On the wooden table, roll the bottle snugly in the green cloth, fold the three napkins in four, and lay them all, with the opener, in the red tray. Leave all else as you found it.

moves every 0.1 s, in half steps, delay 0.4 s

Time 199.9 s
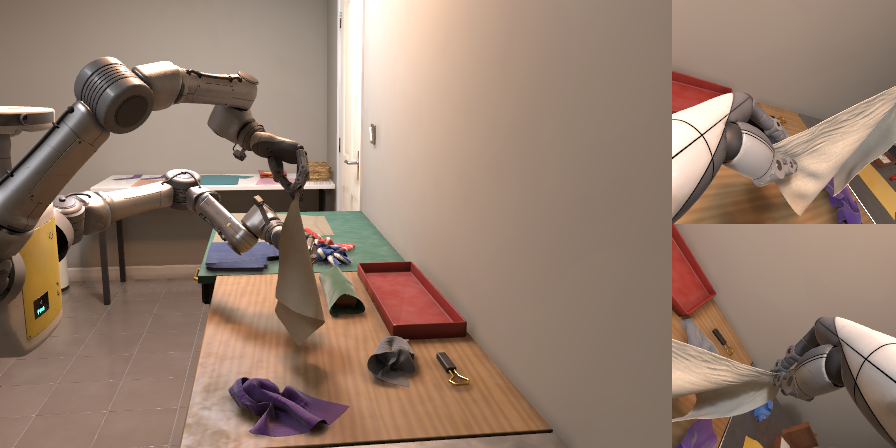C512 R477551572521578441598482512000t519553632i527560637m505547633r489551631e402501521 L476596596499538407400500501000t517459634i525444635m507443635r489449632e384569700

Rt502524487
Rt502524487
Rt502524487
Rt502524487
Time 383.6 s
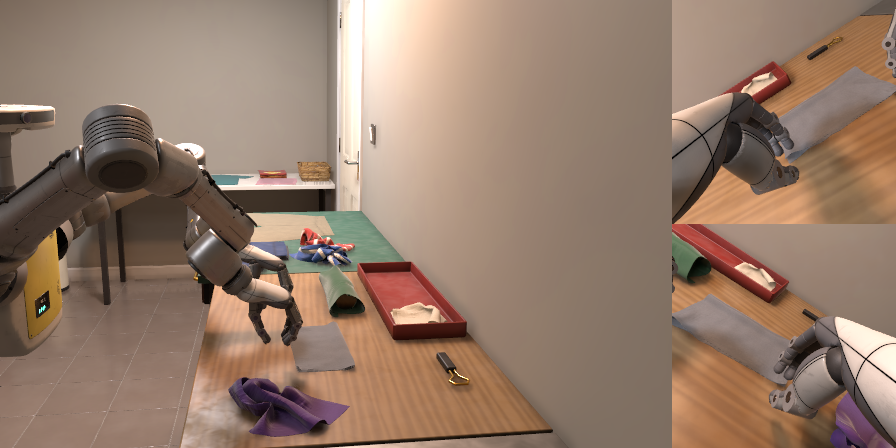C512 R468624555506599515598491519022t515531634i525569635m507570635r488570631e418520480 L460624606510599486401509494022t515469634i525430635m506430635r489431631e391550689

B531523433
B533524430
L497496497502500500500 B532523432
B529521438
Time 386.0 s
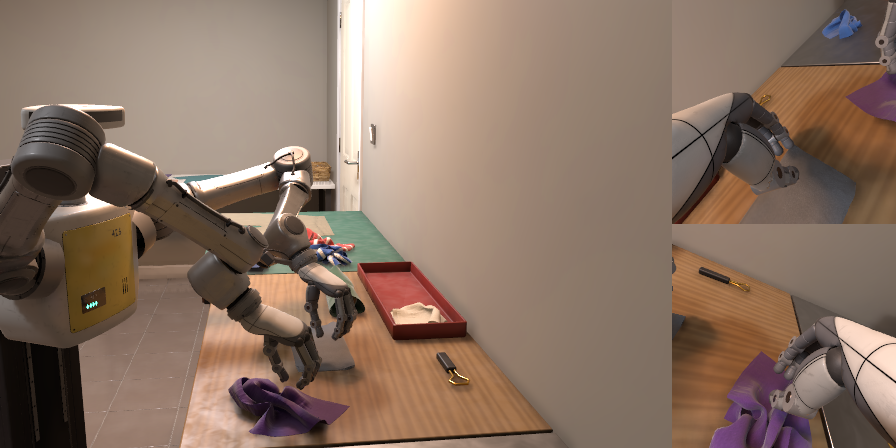C512 R481624510512599511596491475022t515531634i525569635m507570635r488570631e404520463 L495623561502599484410509543026t515470634i525428635m506428635r489428631e468550666

L491500527504534499500e480480524
L492500525505534497500t500501500
L492500523505532497500
L492500523504530499500
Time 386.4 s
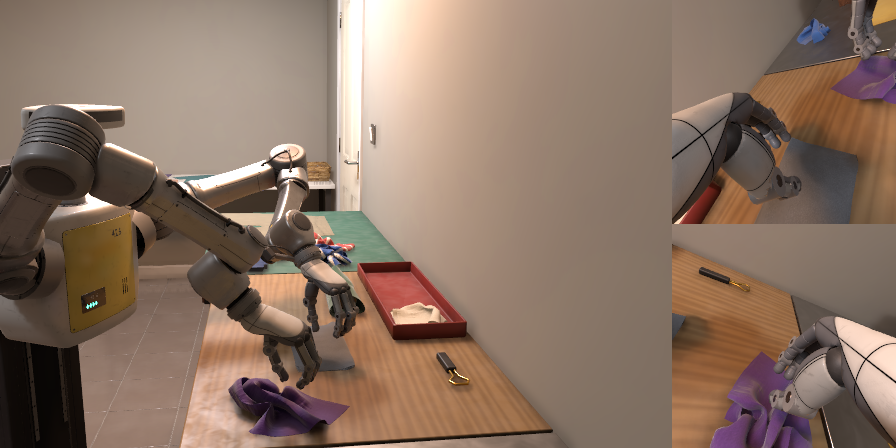C512 R481624510512599511596491475022t515531634i525569635m507570635r488570631e404520463 L494624566501599488422509562051t513482634i525415635m506415635r489415631e464549673

L493502521504528499500
L493502519504526499500
L491502518504524499500
L494502517504522499500
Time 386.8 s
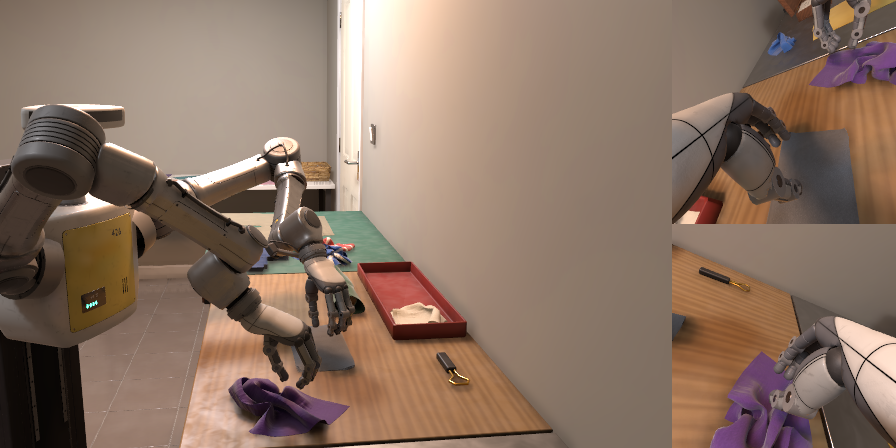C512 R481624510512599511596491475022t515531634i525569635m507570635r488570631e404520463 L493624572500600491441507580054t513484634i525414635m506414635r489413631e460544679

L494504515504520499500
L495506513504518499500e498476485
L493506513504518499500e501486488
L493506511502516499500e502492492
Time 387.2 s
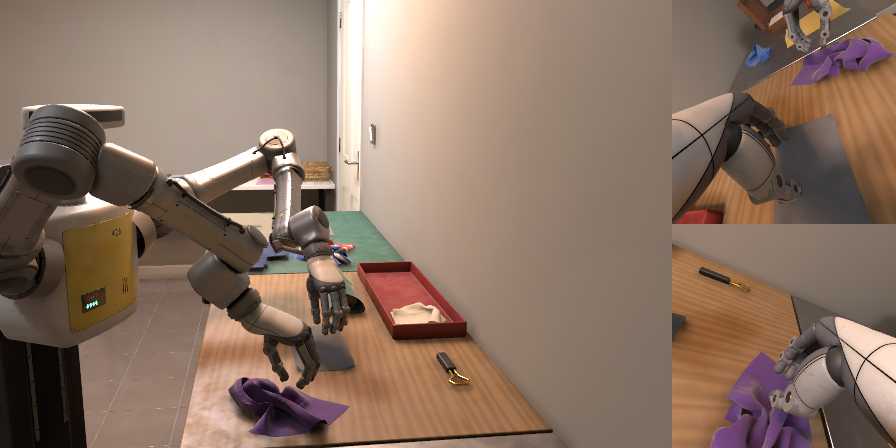C512 R481624510512599511596491475022t515531634i525569635m507570635r488570631e404520463 L491625576500600494459505591054t513485634i525414635m506414635r489413631e457539679

L494506509502514499500e504498493
L494508507502512499500e505506495
L495510505502508499500e507510498
L497510505502506500500e507510498
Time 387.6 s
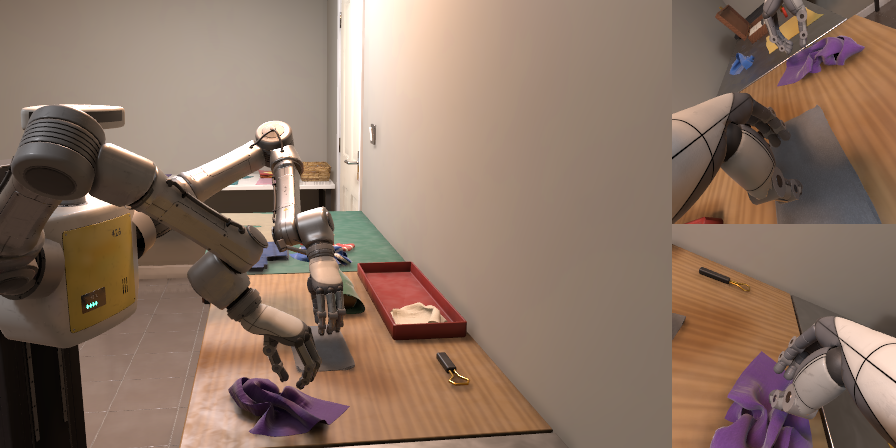C512 R481624510512599511596491475022t515531634i525569635m507570635r488570631e404520463 L491626580500600496473503596054t513485634i525414635m506414635r489413631e455534678

L497510505502506500500e507506496
L498508501
L496510499
L496518499
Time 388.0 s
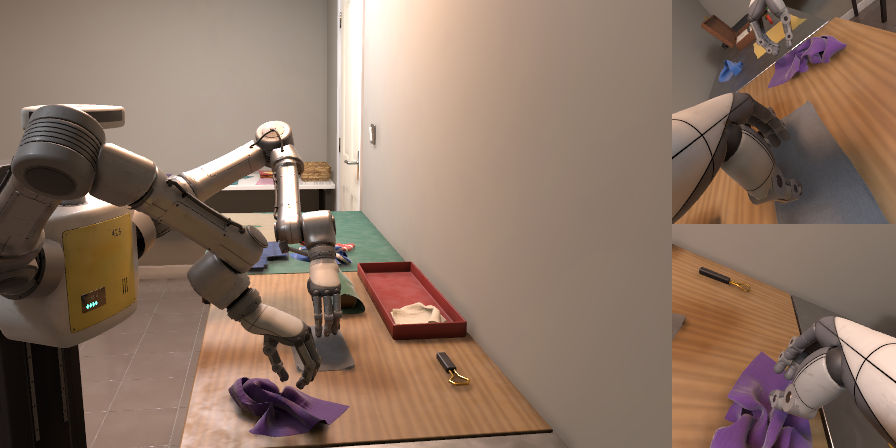C512 R481624510512599511596491475022t515531634i525569635m507570635r488570631e404520463 L490628582500600498481502598054t513485634i525414635m506414635r489413631e456534678

L496526499
L498530500e515530500
L498526501e514538503
L498514501
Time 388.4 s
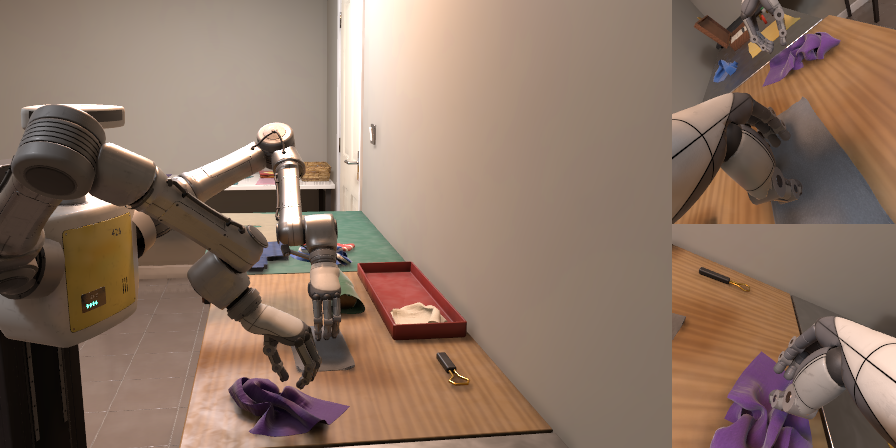C512 R481624510512599511596491475022t515531634i525569635m507570635r488570631e404520463 L490631582500600498484502599054t513485634i525414635m506414635r489413631e457536677

hold
hold
hold
hold
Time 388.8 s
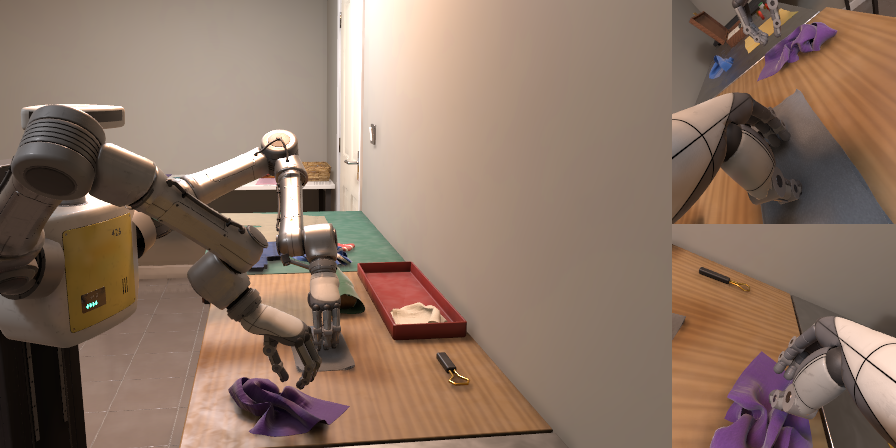C512 R481624510512599511596491475022t515531634i525569635m507570635r488570631e404520463 L490637583500600499484501599054t513485634i525414635m506414635r489413631e459541678

L497500497
hold
hold
hold
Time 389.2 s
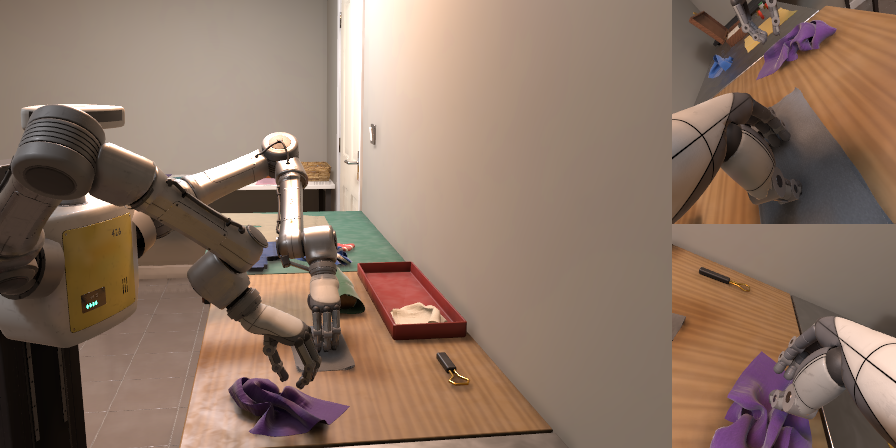C512 R481624510512599511596491475022t515531634i525569635m507570635r488570631e404520463 L490638583500600498484502599054t513485634i525414635m506414635r489413631e459542678

L498500500
L498504500
L498506500
L498508500t500499500
hold
L498506500
Lm501499500
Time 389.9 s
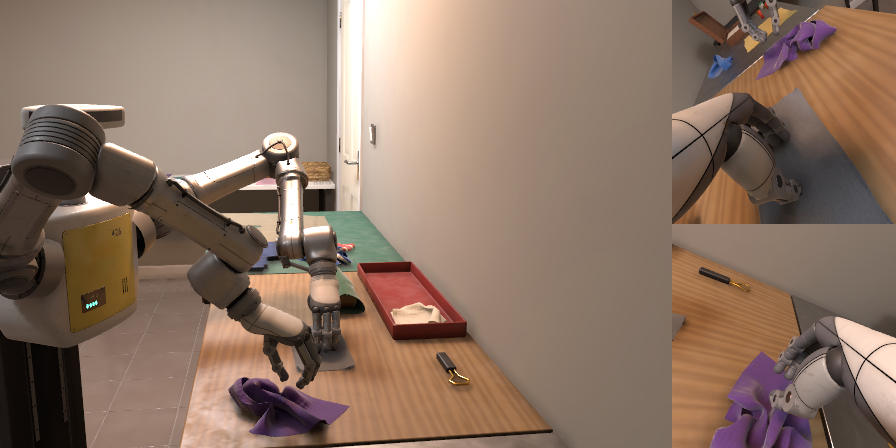C512 R481624510512599511596491475022t515531634i525569635m507570635r488570631e404520463 L490638582500600498484502599055t513485634i525414635m506414635r489413631e459542678

Lm501499501
Lt500498501i500499501
L498506501t500497501m500499501
hold
Lm500498500
Lt501496500i500504500m500504500r500504500
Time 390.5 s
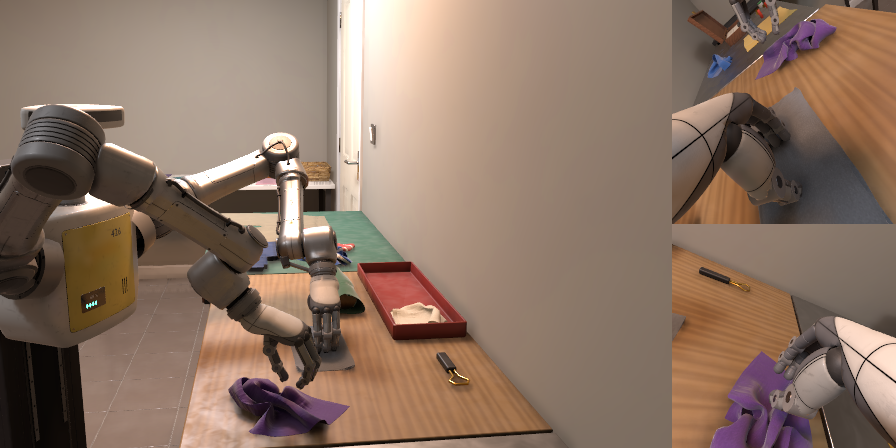C512 R481624510512599511596491475022t515531634i525569635m507570635r488570631e404520463 L490638582500600499484501599055t513486634i525414636m507414635r489413631e459542678

L498506501t501494500i500506500m500505500r500505500
Lm500505500r500505500
Li500507500m500505500r500505500
Li500507500m500505500r500505500
Lt501494500i500507500m500505500r500505500
Lt501494499i500508499m500505499r500505500
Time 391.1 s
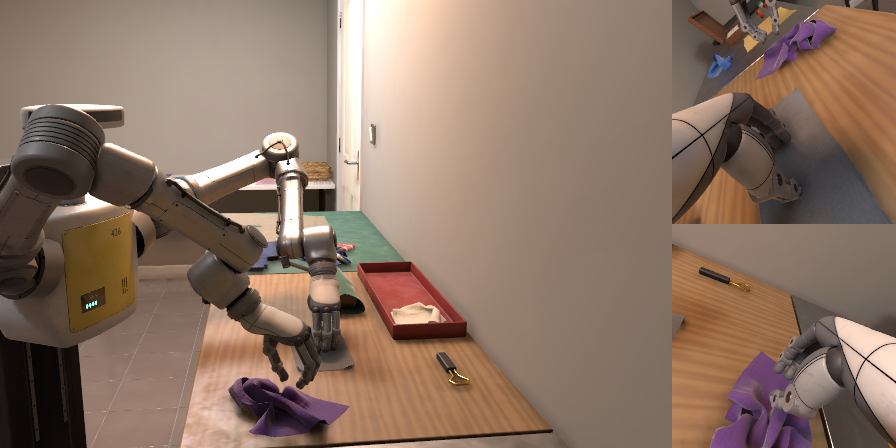C512 R481624510512599511596491475022t515531634i525569635m507570635r488570631e404520463 L490638582500600499484501599050t513484635i525417636m507418636r489417631e459542678

Lt501493499i500508499m500505500r500505500
L498504500t501493499i500507499m500505500r500505500
L498504500i500505500m500504500r500505500
Lt501495500i500504500m500505500r500505500
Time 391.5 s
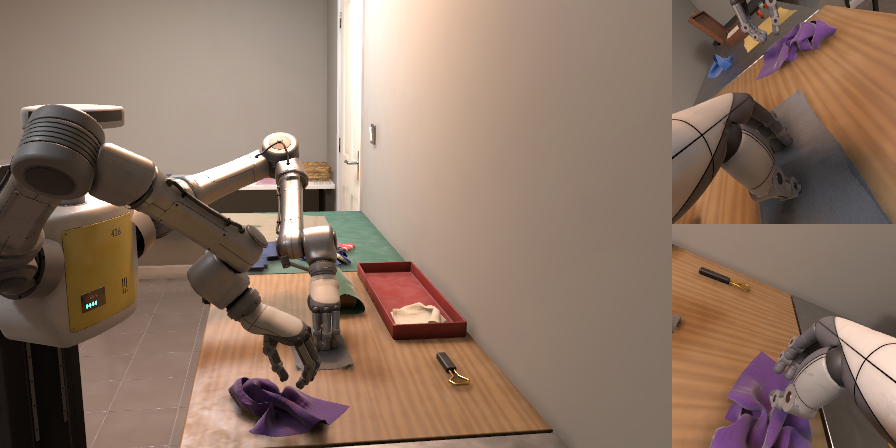C512 R481624510512599511596491475022t515531634i525569635m507570635r488570631e404520463 L490638582500600499484501599042t513482635i525424636m507424635r489424631e459542678

L498506501t501496500i500505500m500505500r500505500
Lt501495500i500505500m500505500r500505500
Lt501495500i500505500m500505500r500505500
Lt501495500i500505500m500505500r500505500
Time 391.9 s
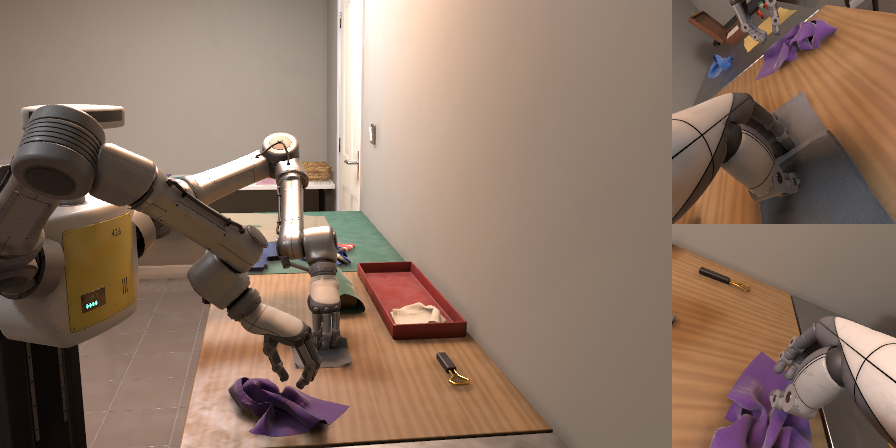C512 R481624510512599511596491475022t515531634i525569635m507570635r488570631e404520463 L490638582500600499484501599029t514476634i525432635m507430635r489430631e459542678

Lt501495500i500505500m500505500r500505500
Lt501494500i500506500m500505500r500505500
Lt501494500i500506500m500505500r500505500
L498506501t501493500i500506499m500505500r500506500
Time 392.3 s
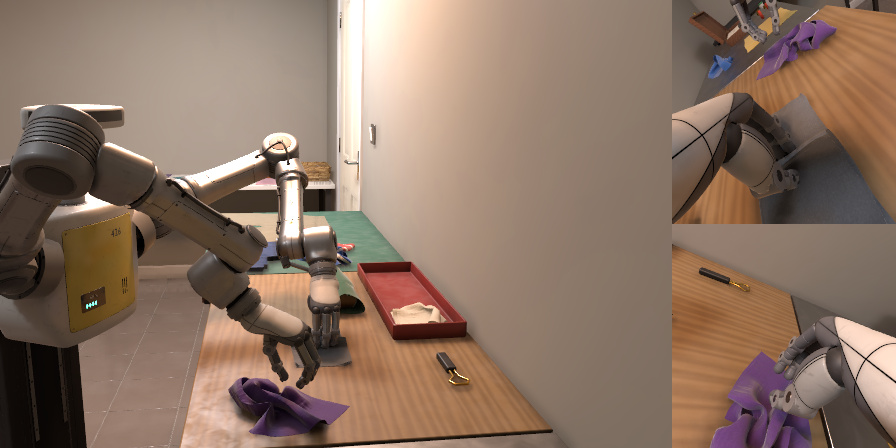C512 R481623510512599511596491475022t515531634i525569635m507570635r488570631e404520463 L490638582500600498484502599019t515473634i525438636m507436635r489437631e459542678

Lt501493500i499506499m500506500r500506500
Lt500497500m500506500
Lt501490498i499504499m500503499
Lt503477493i497510496m499506497
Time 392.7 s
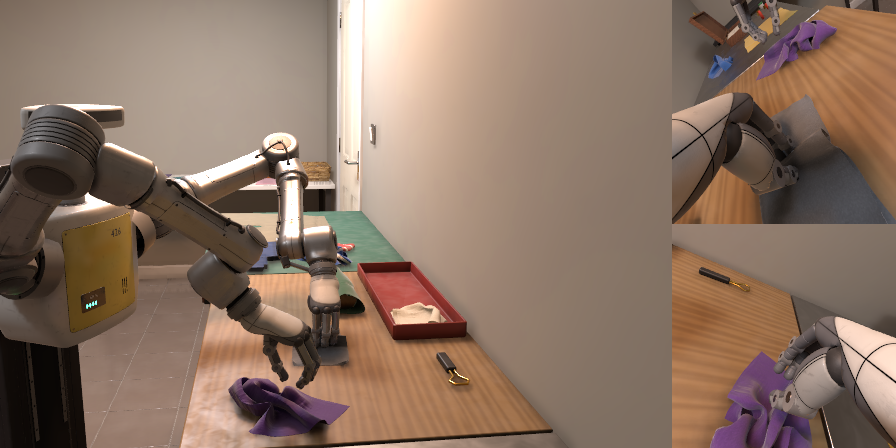C512 R481624510512599511596491475022t515531634i525569635m507570635r488570631e404520463 L490638582500600498484502599009t515469635i525444636m507442636r489443632e459542678

L498506501t504466487i496515493m499508495
Lt504467486i495516492m499509495
Lt504467486
Lt504467486
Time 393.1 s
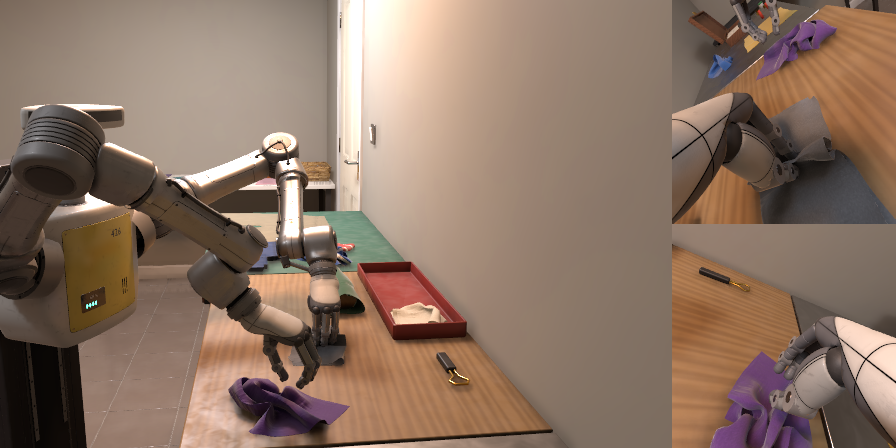C512 R481624510512599511596491475022t515531634i525569635m507570635r488570631e404520463 L490638582500600499484501599001t516466635i524449635m507447636r489448632e459542678

L496506499t504467486i494515492m499510495
Lt504467486
Lt504467486
L498508501t504467486
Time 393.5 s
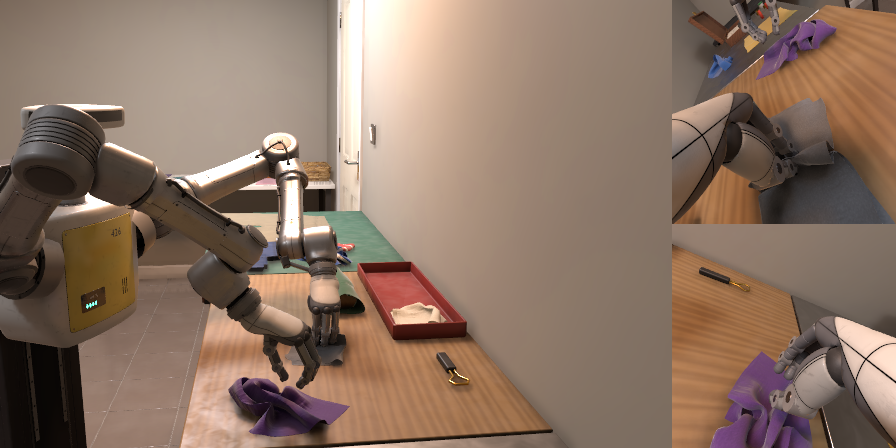C512 R481624510512599511596491475022t515531634i525569635m507570635r488570631e404520463 L490638582500600499484501599000t516463634i526450634m507447635r489448632e459542678

Lt504467486
Lt504467486
Lt504468486
Lt504468486
L496506501t504468486
Lt504468486
Lt504468486
L496508501t504468486
Lt504468486
Lt504467486
